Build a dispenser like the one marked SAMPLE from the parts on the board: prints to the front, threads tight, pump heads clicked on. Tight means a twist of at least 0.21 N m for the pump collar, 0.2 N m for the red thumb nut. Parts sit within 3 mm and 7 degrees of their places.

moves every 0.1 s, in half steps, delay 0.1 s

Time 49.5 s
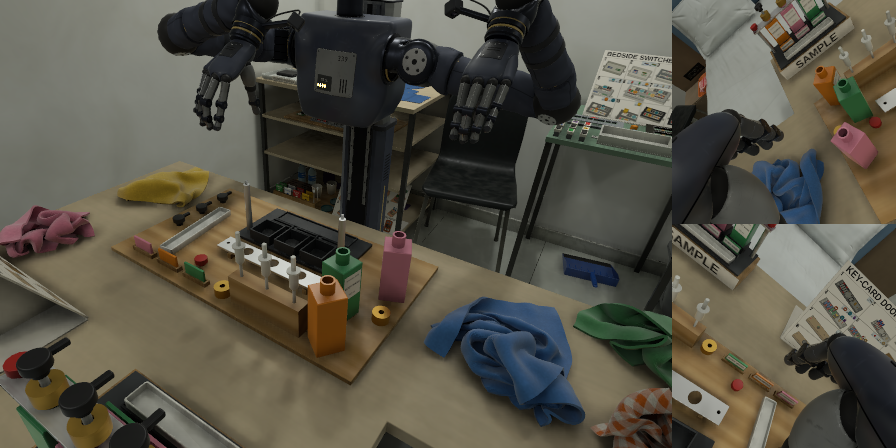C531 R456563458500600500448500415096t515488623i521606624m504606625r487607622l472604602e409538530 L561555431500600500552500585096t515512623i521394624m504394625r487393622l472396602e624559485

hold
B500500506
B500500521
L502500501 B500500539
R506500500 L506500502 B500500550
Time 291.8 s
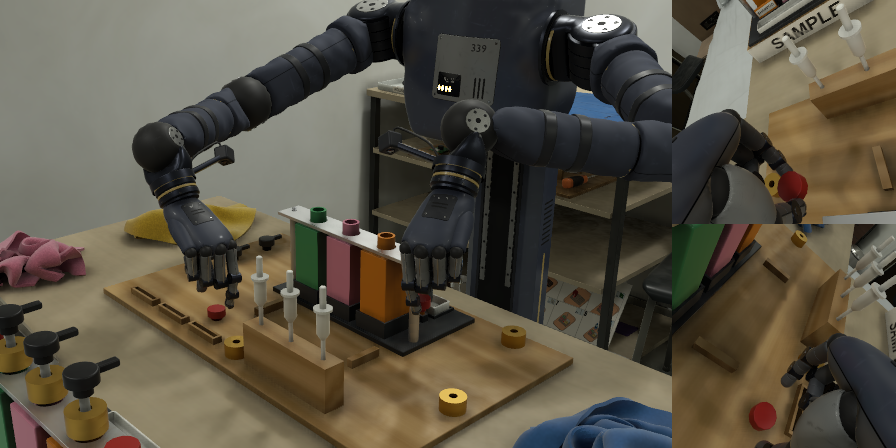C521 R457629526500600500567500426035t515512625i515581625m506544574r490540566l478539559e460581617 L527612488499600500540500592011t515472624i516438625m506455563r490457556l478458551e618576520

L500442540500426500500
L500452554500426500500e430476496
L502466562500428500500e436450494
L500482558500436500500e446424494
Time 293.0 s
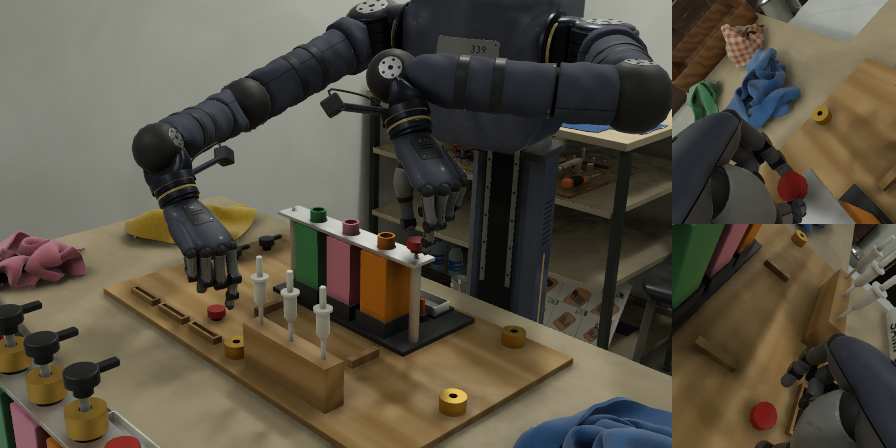C521 R457630526500600500567500426035t515512625i515581625m506544574r490540566l478539559e460582617 L527601506499600499454500589011t515472624i516438625m506455563r489457556l478458551e596557518

hold
L500504502500502498500
L500506502e498494498
L500506502e498488500
Re500496500 L500504502e498484500
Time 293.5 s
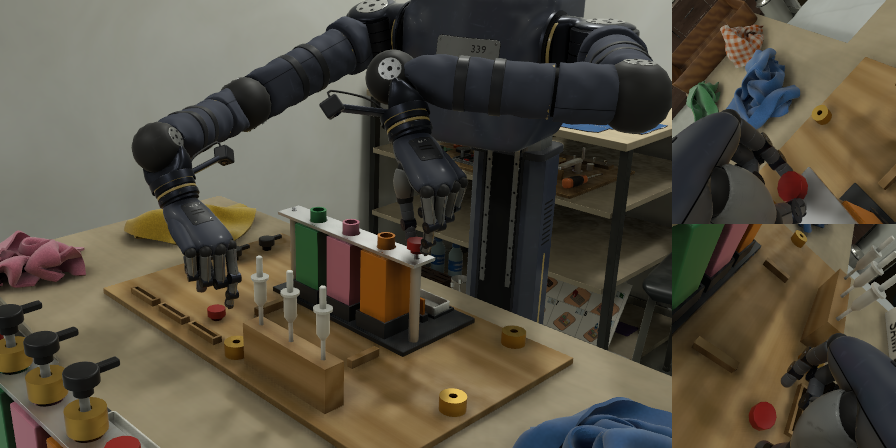C521 R457630526500600500567500426035t515512625i515581625m506544574r490540566l478539559e460581617 L527602506499600499455500589011t515472624i516438625m506455563r489457556l478458551e596556518

Le500488500
L500504500e500490500
Le498490502
hold
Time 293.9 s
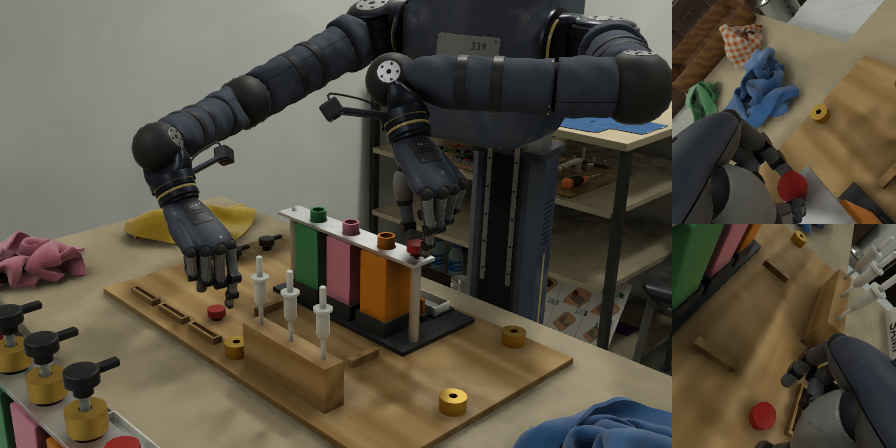C521 R457629526500600500567500426035t515512625i515581625m506544574r490540566l478539559e460580617 L527603507499600499455501589011t515472624i516438625m506455563r489457556l478458551e596554518

hold
hold
L500500500500516500500e512488498
L500500500500534500500e524472498
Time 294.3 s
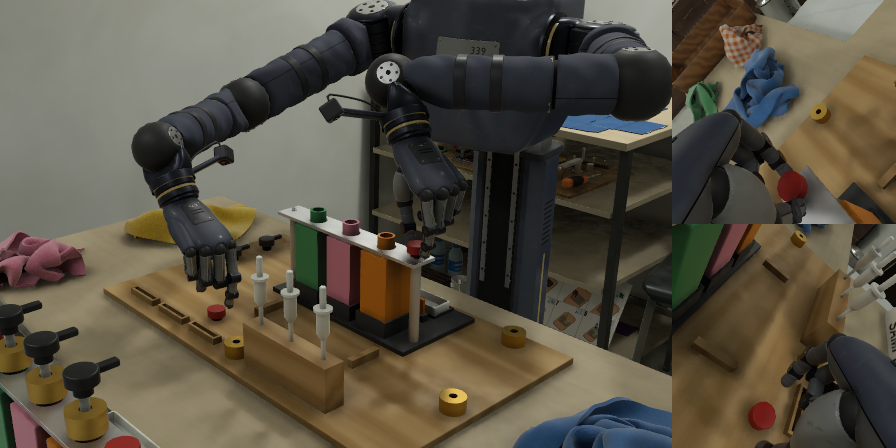C521 R457629526500600500567500426035t515512625i515581625m506544574r490540566l478539559e459582617 L527603506500600499455501589011t515472624i516438625m506455563r489457556l478458551e596553519

L500500500500552500500
L500500500500568500500
L498500500500586500500
L498500500500596500500
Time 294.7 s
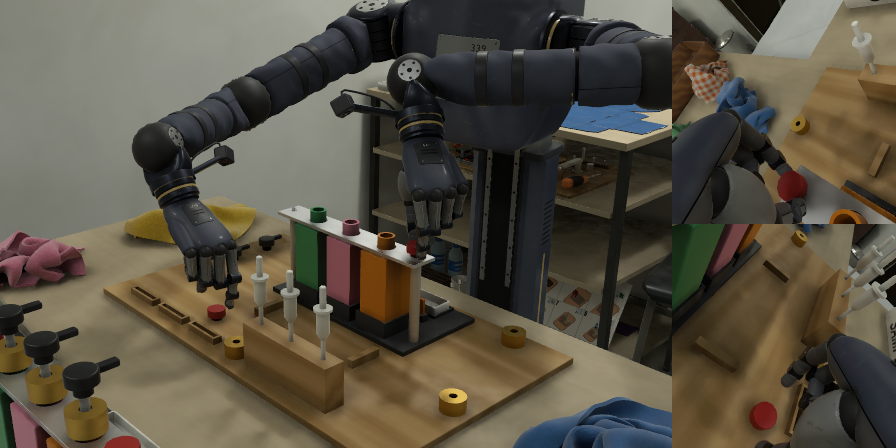C521 R457630526500600500567500426035t515512625i515581625m506544574r490540566l478539559e460581617 L527603506500600499489501599011t515472624i516438625m506455563r489457556l478458551e604549518

L498500500502600502500
L498500500502602502500
L498500502500600502500
L498500502500596502500e550506510
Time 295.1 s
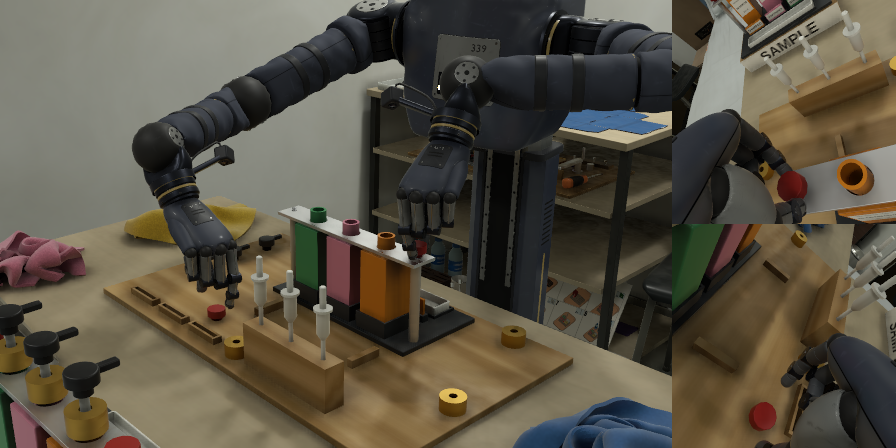C521 R457630526500600500567500426035t515512625i515581625m506544574r490540566l478539559e460581617 L527603506500600500558500582011t515472624i515438625m506455563r489457556l478458551e623552519

L498500502500590502500
L498500502500584502500
L498500502502582500500
L498500502502582500500
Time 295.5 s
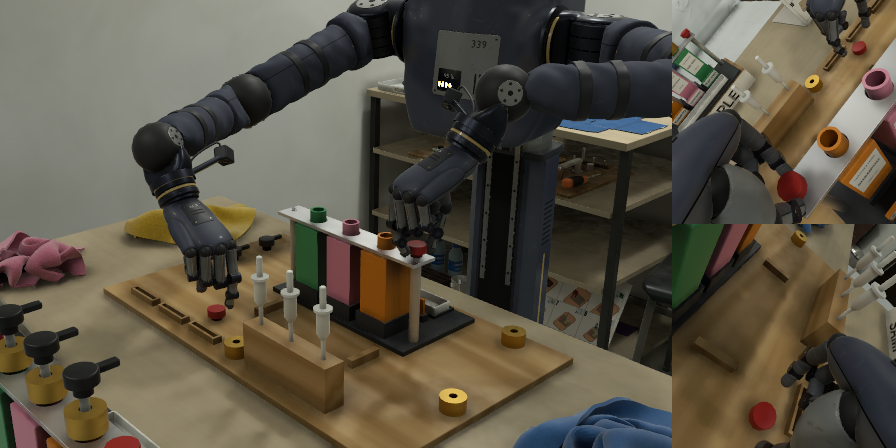C521 R457630526500600500567500426035t515512625i515581625m506544574r490540566l478539559e460580617 L527603506499600500593501536011t515472624i515438625m506455563r489457556l478458551e630553520

L498500504500582500500e472514492
L500500504500590502500
L500500504500598500500
L500500504500602500500t506463483i507536481e414512490
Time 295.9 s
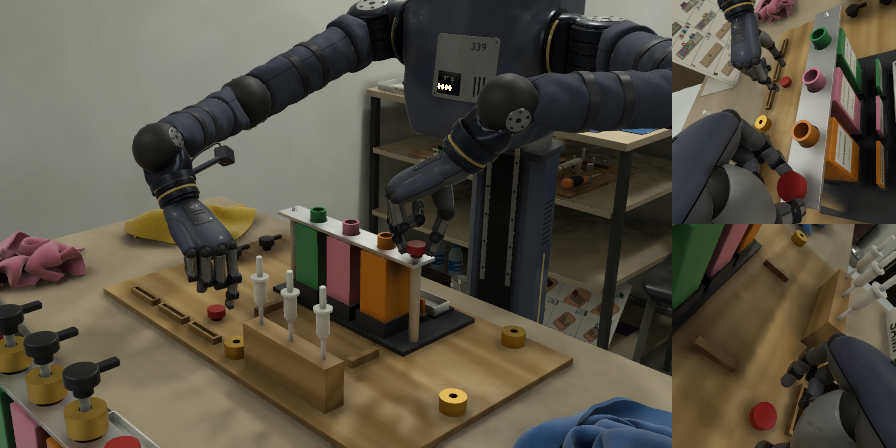C521 R457630526500600500567500426035t515512625i515581625m506544574r490540566l478539559e460581617 L526603506500600501597500477011t515472624i515438625m506455563r489457556l478458551e624557519

L500500504500602500500
L500500504500604500500
L500500504500604500500e394494510
L502500504500602500500
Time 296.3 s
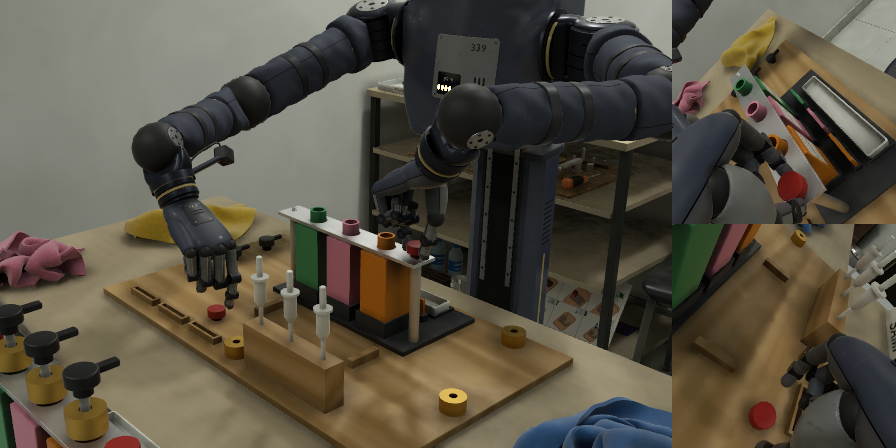C521 R457630526500600500567500426035t515512625i515581625m506544574r490540566l478539559e460581617 L526603507500600501548501412011t515472624i516438625m506455563r489457556l478458551e604559518

L502500504498602500500
L502500504498588498500e422480520
Re498498500 L502500502498568498500e442462518
L504498502498540498500
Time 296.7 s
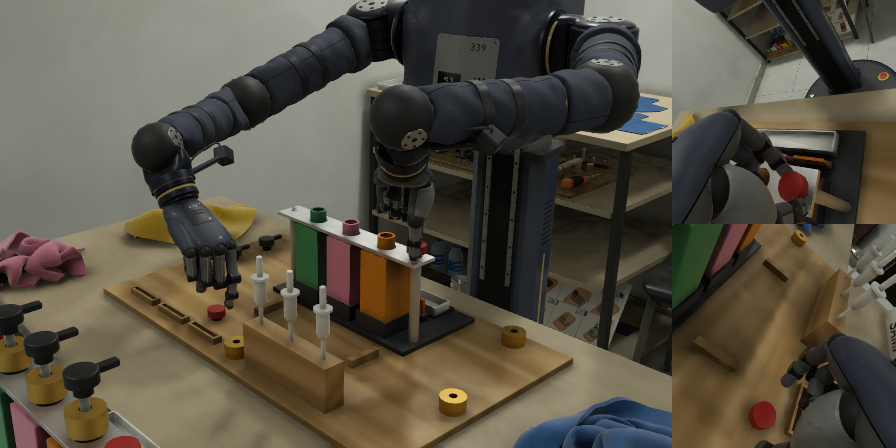C521 R457630526500600500567500426035t515512625i515581625m506544574r490540566l478539559e460581617 L526603507499600502485502401011t516472624i516438625m506455563r489457556l478458551e584556521

L504498500498516498500
L502500500
hold
Rt500503500i500498500 Lt503467486i506531485
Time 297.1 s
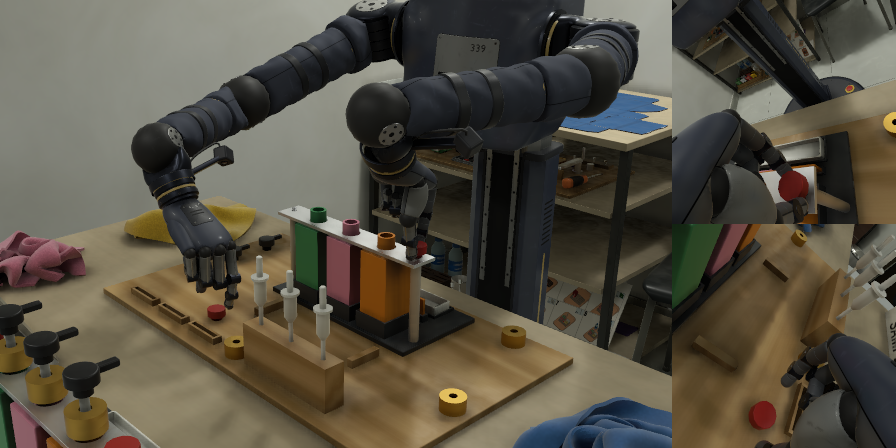C521 R457630526500600500567500426035t515512625i515581625m506544574r490540566l478539559e460581617 L526603507501600501461501408011t517472624i516438625m506455563r489457556l478458551e580553523

R502508502t500505500i500495500 L502498500500498500500t501485496i502514495
R502518504 L502498500500496500500t500501500i500499500
R502524504t500504500i500495500 L502498500498494500500t500502500i500498500
R500524502t500504500i500495500 L502496500498492500500t500502500i500497500
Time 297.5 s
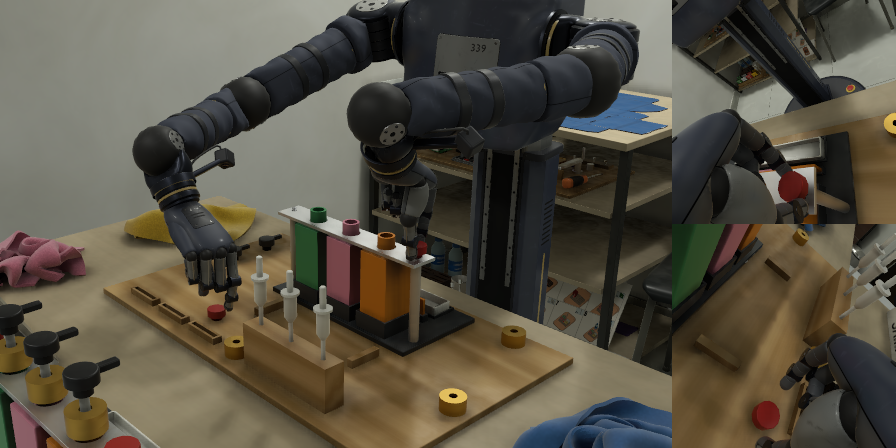C521 R457631526500600500567500426030t515515625i515577625m506544574r490540566l478539559e460582618 L526603507501600501462501408012t516473624i515437625m506455563r489457556l478458551e580553523

R502520500t500504500i500495500 L500496500500492500500t501503500i500497500
R502514500t500504500i500495500 L500496500500494500500t500508500i500490500m500502503r500502504l501502502
Rt500504500i500495500 L500490500t499507500m500502505r500501504l500501503
R500502500t499505500i499495500 L502480500500498500500t499503500m500500506r500502507l501502505e504486500
